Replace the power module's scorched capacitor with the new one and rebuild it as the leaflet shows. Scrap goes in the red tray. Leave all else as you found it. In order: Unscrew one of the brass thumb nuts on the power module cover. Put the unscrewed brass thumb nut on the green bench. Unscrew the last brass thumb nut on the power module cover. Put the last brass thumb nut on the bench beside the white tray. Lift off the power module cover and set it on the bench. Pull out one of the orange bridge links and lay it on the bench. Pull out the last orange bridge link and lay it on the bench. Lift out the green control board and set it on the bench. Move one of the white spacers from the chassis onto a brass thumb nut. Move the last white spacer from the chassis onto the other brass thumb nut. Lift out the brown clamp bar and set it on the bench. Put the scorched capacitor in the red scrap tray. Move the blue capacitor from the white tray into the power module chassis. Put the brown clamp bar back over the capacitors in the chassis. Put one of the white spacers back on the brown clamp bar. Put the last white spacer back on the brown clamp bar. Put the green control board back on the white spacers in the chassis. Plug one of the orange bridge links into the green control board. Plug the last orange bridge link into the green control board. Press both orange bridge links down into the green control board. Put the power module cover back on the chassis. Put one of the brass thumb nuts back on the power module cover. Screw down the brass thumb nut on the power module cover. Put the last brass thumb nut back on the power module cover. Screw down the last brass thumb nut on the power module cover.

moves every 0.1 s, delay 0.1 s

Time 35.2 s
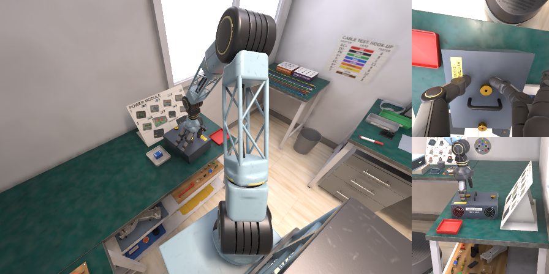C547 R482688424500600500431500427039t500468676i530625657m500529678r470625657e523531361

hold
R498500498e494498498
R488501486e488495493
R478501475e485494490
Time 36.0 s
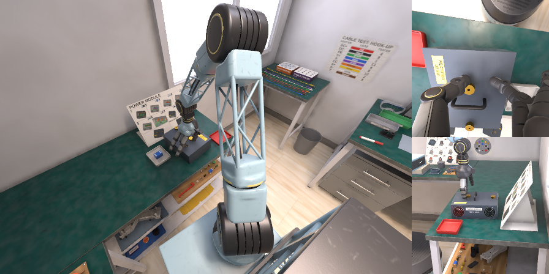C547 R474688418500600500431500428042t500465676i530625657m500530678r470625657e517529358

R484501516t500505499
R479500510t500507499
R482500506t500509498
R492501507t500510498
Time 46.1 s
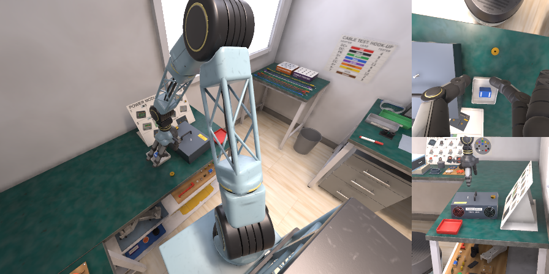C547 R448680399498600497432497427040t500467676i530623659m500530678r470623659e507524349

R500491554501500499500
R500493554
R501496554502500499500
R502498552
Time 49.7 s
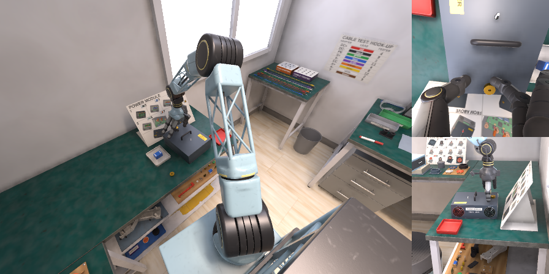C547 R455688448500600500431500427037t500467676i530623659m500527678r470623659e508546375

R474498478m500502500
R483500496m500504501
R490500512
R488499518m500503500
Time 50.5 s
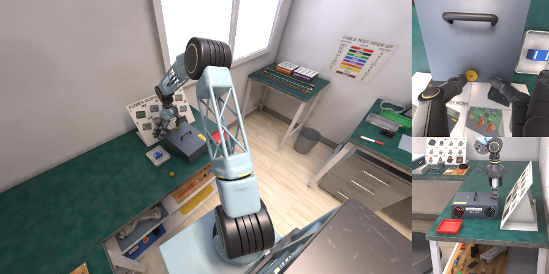C547 R440688449501600500431501427047t500461677i530623659m500531678r470623659e500551377

R511501521t500512498
R529500529t500507499
R529500520t500499500
R517500503
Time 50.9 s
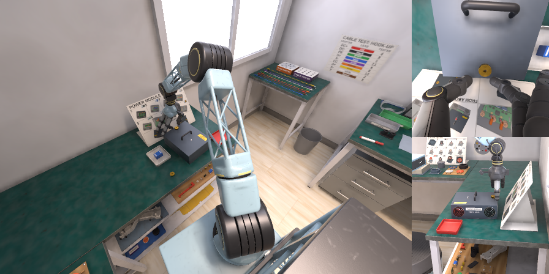C547 R448688458500600500431500427037t500471675i530623659m500531678r470623659e504554380

R507500489
R509501483
R515500486m500496499
R520500491m500493499
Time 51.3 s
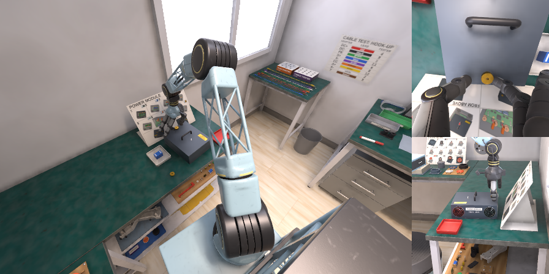C547 R451688454500600501431500428044t500468675i530623659m500536679r470623659e505551379

R518501493t500499500m500491498
R509501490m500489498
R488500477m500489498
R471499467m500496499
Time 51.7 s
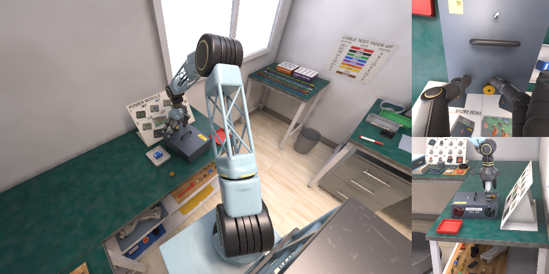C547 R454688447500600500431500427037t500468675i530623659m500528677r470623659e508546375

R472498477m500502500
R484500497m500504501
R493500514t500501500
R491499521
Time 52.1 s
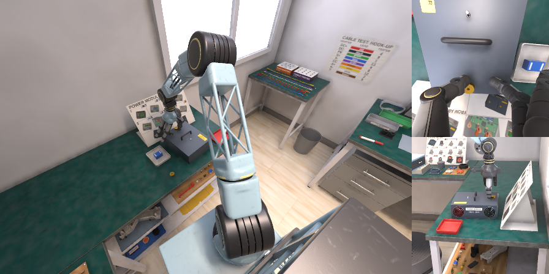C547 R447688444501600501431501428042t500464676i530623659m500530678r470623659e503546374

R482500517
R477500509t500506499
R479499506t500509499
R490500510t500512498
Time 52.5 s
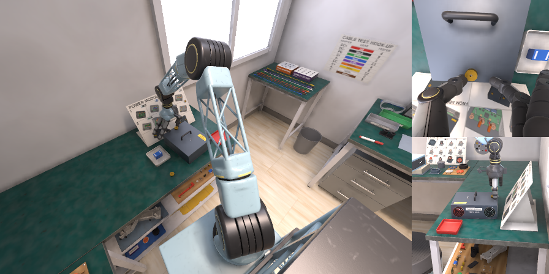C547 R440688449501600500431501427046t500461677i530623659m500530678r470623659e500551377

R512501522t500511498
R529502530t500505499
R528501520t500499500
R516499502t500497501
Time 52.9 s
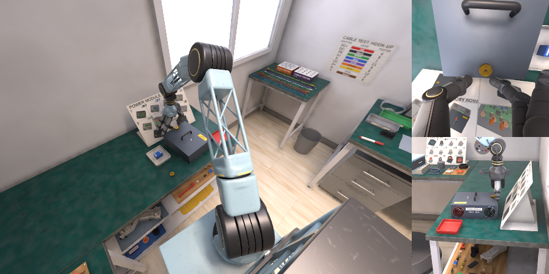C547 R448688458500600500431500427036t500470675i530623659m500530678r470623659e504554380

R508499488
R509500483
R515500486
R519500492t500499500m500494499
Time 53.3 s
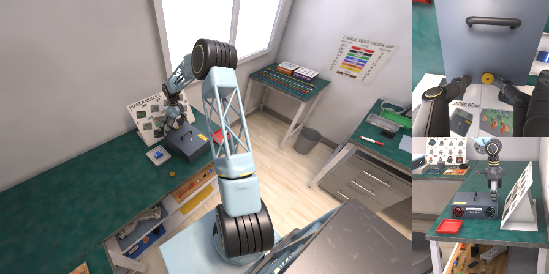C547 R451688454500600501431500427046t500468676i530623659m500537679r470623659e506550378

R518500494m500491498
R511500490m500489498
R490500478m500488498
R472499468m500494499
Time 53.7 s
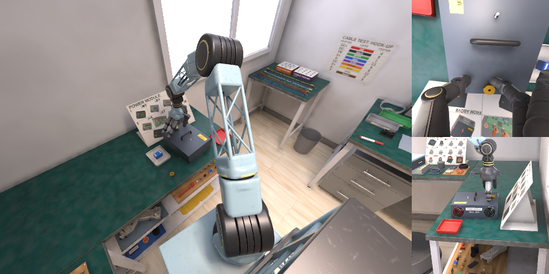C547 R454688448500600500431500427038t500467676i530623659m500529678r470623659e508547375

R471499478m500501500
R483500497m500503501
R491501513
R490501518
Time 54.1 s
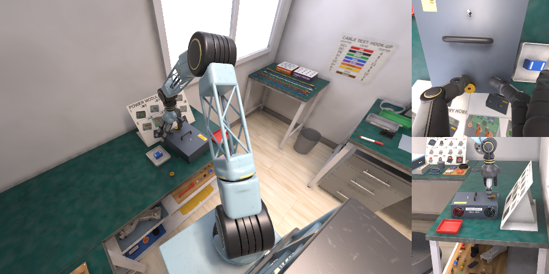C547 R447688444501600500431501428042t500464677i530623659m500529678r470623659e503546374

R482501514t500505499m500501500
R477501509
R481500509t500510498
R491500512t500512498
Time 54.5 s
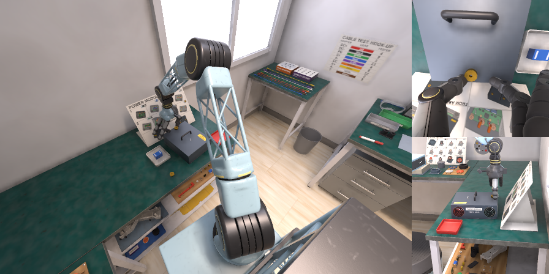C547 R440688450501600500431501427044t500462677i530623659m500530678r470623659e500551377

R499500510t500505498i500502498m500498499r500502498
Rt500501500m500501500
Ri500503497m500501500
Rt500499501i500503497r500503497
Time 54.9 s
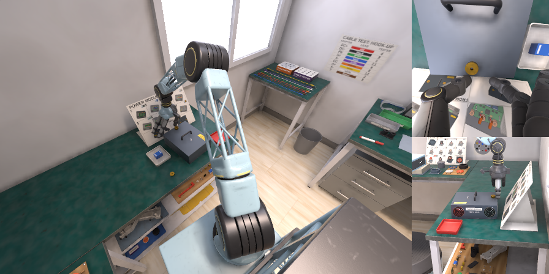C547 R440688452500600500431500427038t500468675i530622659m500530678r470622659e499553378

R501500501
hold
hold
R501500501
hold
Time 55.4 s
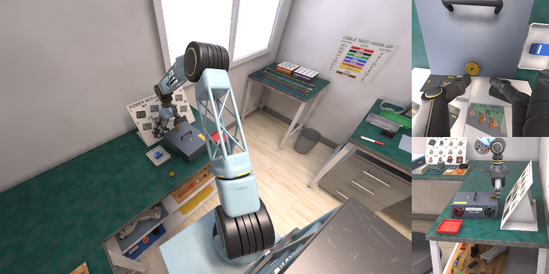C547 R440688453500600500431500427040t500468676i530622659m500530678r470622659e500553379

hold
hold
R514499512
R527498522
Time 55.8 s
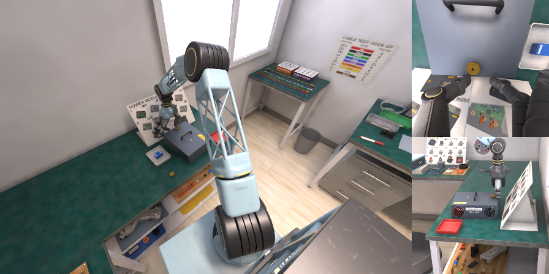C547 R440688453500600500431500427040t500468676i530622659m500531678r470622659e501553379

R527499516
R515500501
R507499489
R509500483m500498500
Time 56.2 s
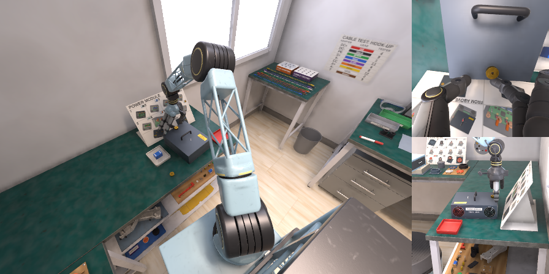C547 R449688458500600500431500428042t500468676i530622659m500533678r470622659e505553380

R515500486
R519501492m500493499
R518501494m500490498
R511500490m500487498
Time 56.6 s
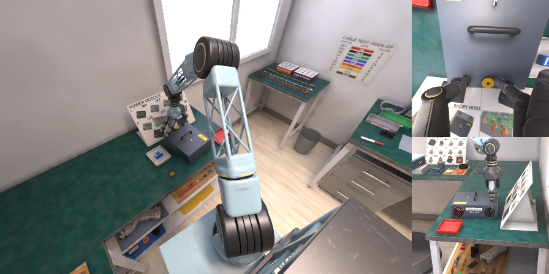C547 R454688453500600500431500427048t500468676i530622659m500539680r470622659e509549377

R492501477m500486498
R475502468m500493499
R474501479m500501500
R483501498m500504501
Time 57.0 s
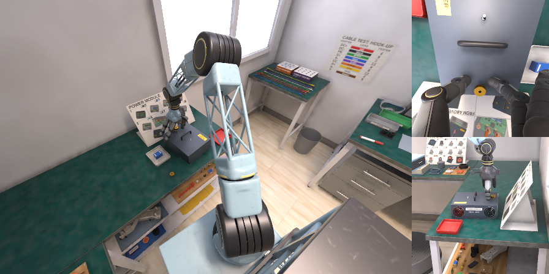C547 R450688443500600501431501427035t500467676i530622659m500526678r470622659e505545373

R492501513
R490500518m500503500
R483500514t500502499m500502500
R477499507t500504499
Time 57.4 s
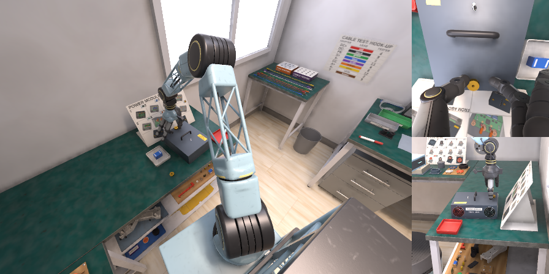C547 R446688448501600500431501428043t500463677i530622659m500530678r470622659e502549376

R479499505t500506498
R489500509t500510498
R511500521t500510498
R528500530t500505499
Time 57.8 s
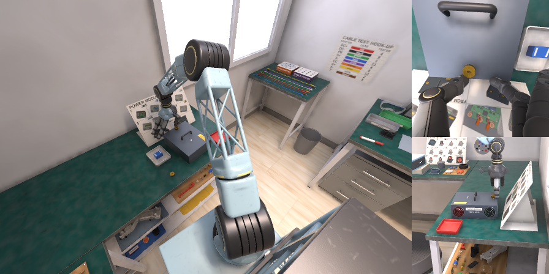C547 R440688452501600500431501427040t500467675i530622659m500531678r470622659e501553379

R528500521t500500501
R516500503t500498501
R508499488
R509499482
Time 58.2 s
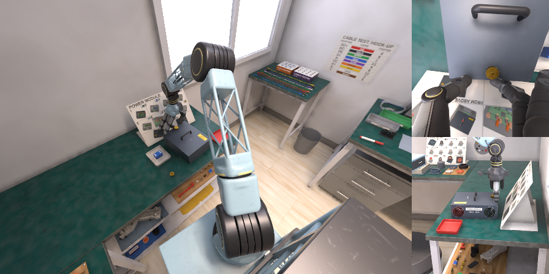C547 R449688458500600500431500428041t500468676i530622659m500533678r470622659e505553380

R515498485t500499500m500496499
R520498491m500493499
R518499493m500491498
R510500490m500488498
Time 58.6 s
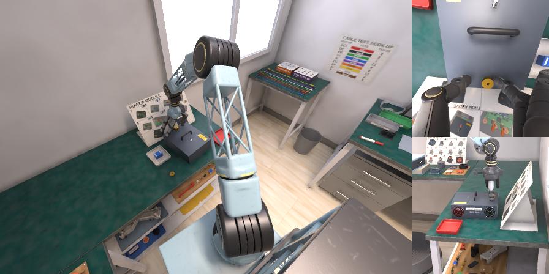C547 R455687452500600501431500427047t500468676i530622659m500538679r470622659e509548377

R490502477m500488498
R475502467m500496500
R474501478m500502500
R483500498m500504501
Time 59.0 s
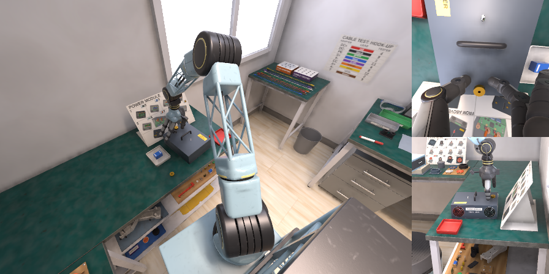C547 R451688444500600501431500427036t500467676i530622659m500526677r470622659e506545373

R491500514
R489500520
R482500516
R477500508t500505499
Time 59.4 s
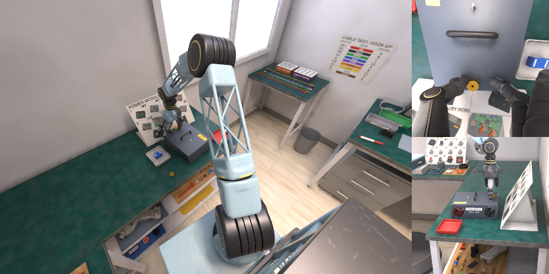C547 R446688448501600500431501428044t500463677i530622659m500530678r470622659e502549376

R480500505t500507499
R489501508t500510498
R510500519t500510498
R526499527t500505499
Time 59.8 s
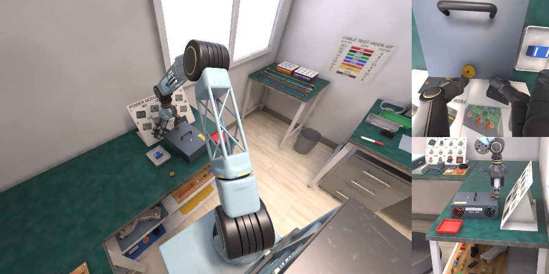C547 R440688452500600500431501427040t500467676i530622659m500530678r470622659e500553379

R525500517t500500501
R514501500t500498501
R508500489
R510500487
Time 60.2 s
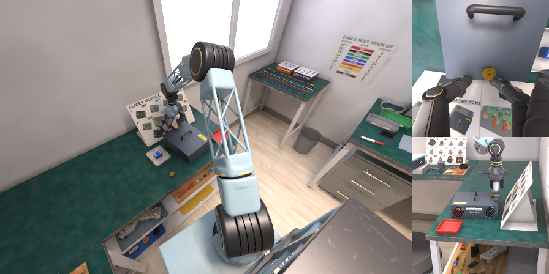C547 R448688456500600500431500427038t500469676i530622659m500530678r470622659e505552379

R514500489t500499500
R517500491m500497499
R518500493m500495499
R513500491m500494499
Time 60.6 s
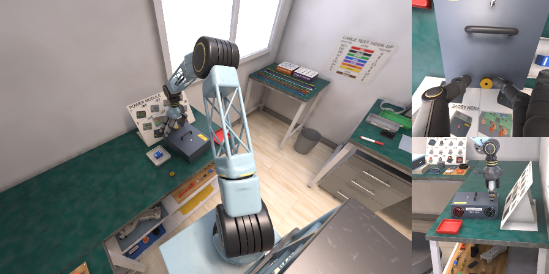C547 R454688452500600501431500427044t500468676i530622659m500535679r470622659e508548377

R495501479m500493499
R477501469m500498500
R475500479
R484500498m500501500
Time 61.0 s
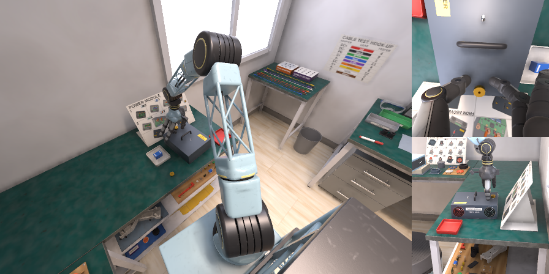C547 R450688443500600501431501427038t500467676i530622659m500529678r470622659e505545373

R492500514m500501500
R492500520
R484501517m500501500
R479500510
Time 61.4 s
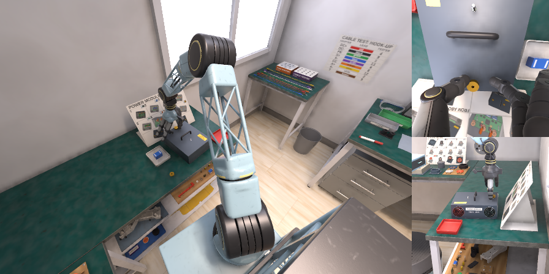C547 R446688448501600500431501428042t500464677i530622659m500530678r470622659e502549376

R480499506t500505499
R489499509t500508498
R509499519t500508498
R526499526t500503499
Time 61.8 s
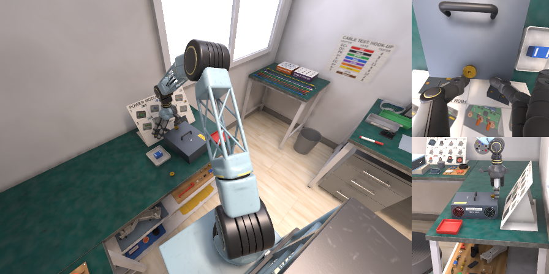C547 R441688452501600500431501427040t500467676i530622659m500531678r470622659e501553379

R524500516t500499500
R513500499
R507500488
R510500486
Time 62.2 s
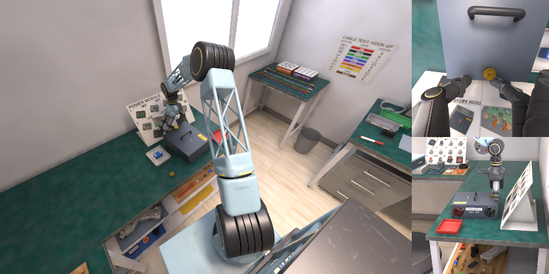C547 R449688456500600500431500427040t500468675i530622659m500532678r470622659e505552379

R514500489
R516499491m500496499
R516500493m500494499
R511500492m500493499
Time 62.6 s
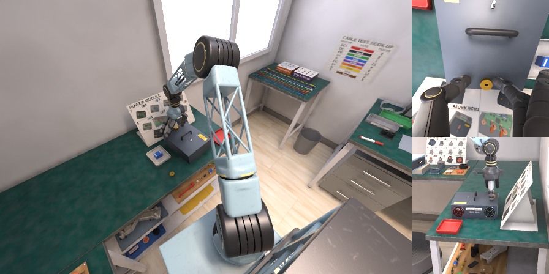C547 R454688451500600501431501427043t500468675i530622659m500534678r470622659e508548376

R491499481
R473498470m500499500
R472498479m500502500
R483500497
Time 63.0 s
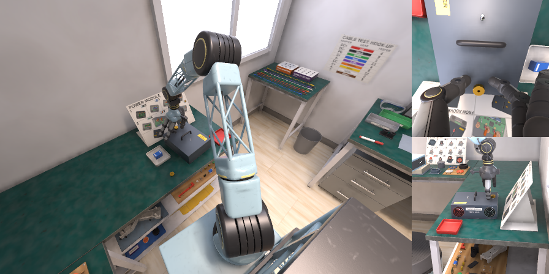C547 R449688443500600501431501427038t500468675i530622659m500529678r470622659e505545373

R492500513
R491499520
R492501514t500503500
R495502506499499501500
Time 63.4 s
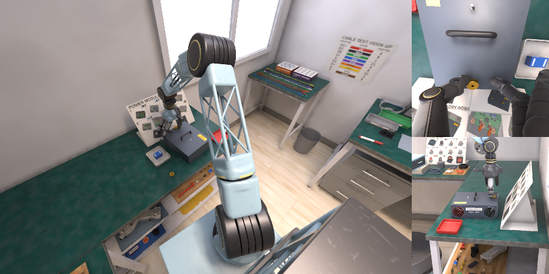C547 R446687447501600500431501428044t500463676i530622659m500531678r470622659e503548375

R502501505498499503500t500506500
R508502509496499504500
R509502508497500503500t500507499
Rt500502499
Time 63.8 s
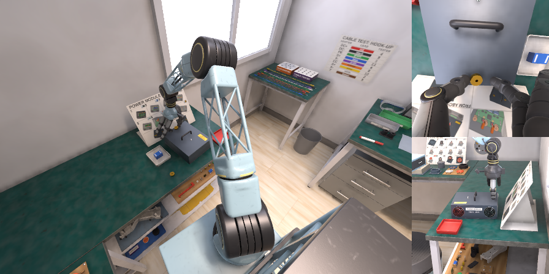C547 R447688450498600497432497427041t500467676i530622659m500531678r470622659e506550378

Rt500499500
hold
Rt500501500i500503498m500499500r500503498
R500499500t500506500m500495500
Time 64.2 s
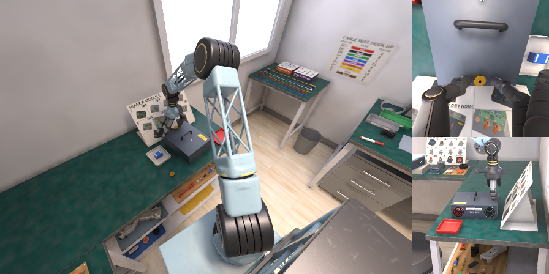C547 R448688451497600497431495427039t500468676i530622659m500531678r470622659e507551378

Rt500509500m500492500
Rt500511500m500489500
Rt500505500m500490500
Rt500499500m500495500
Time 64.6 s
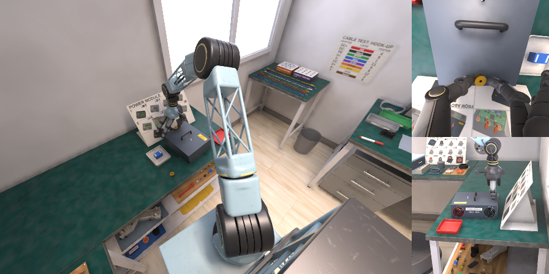C547 R448688451497600497431495427024t500476676i530624657m500523678r470624657e507551379

Rt500504498i500499501m500495498r500499501
Rt500508497i500494505m500491496r500494505
Rt500512496i500493506m500487494r500493506
Ri500492506m500487495r500492506
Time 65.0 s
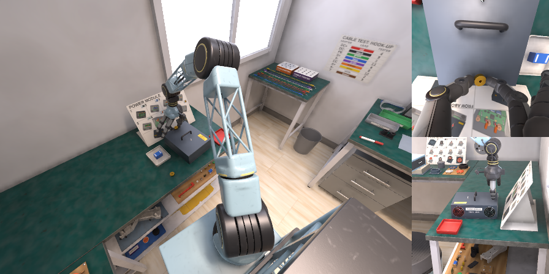C547 R448688451497600497431495427022t500476676i530622659m500521678r470622659e507551379

Ri500492506m500487495r500492506
Ri500492506r500492506
Ri500492505r500492505
Ri500492505r500492505
